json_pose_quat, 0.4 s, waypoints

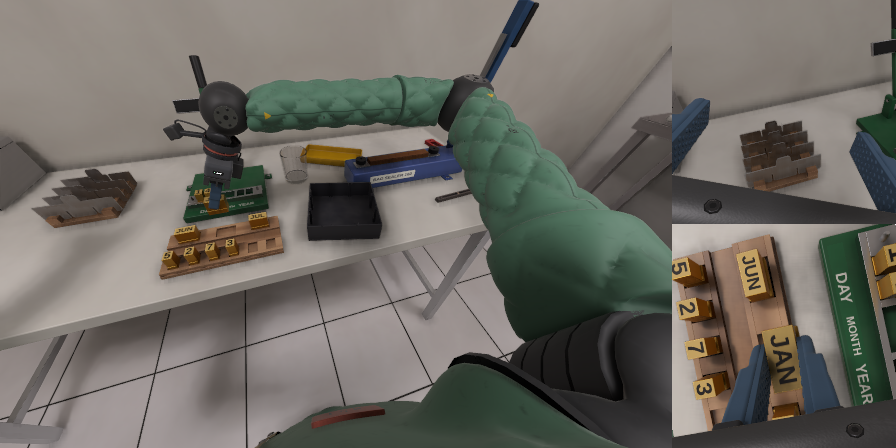R 620 110 100, 2 42 -91, 100 -4 0, 21. L 600 511 308, 94 -28 -18, -32 -90 -30, 110. Base. Camera 137 -23 428, 67 -23 -70, -32 -95 0
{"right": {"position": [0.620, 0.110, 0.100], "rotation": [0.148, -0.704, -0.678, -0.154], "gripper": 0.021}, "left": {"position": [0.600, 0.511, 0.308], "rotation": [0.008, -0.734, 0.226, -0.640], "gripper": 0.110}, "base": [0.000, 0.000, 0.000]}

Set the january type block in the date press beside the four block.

{"right": {"position": [0.715, 0.107, 0.098], "rotation": [0.149, -0.704, -0.677, -0.154], "gripper": 0.000}, "left": {"position": [0.602, 0.511, 0.307]}}
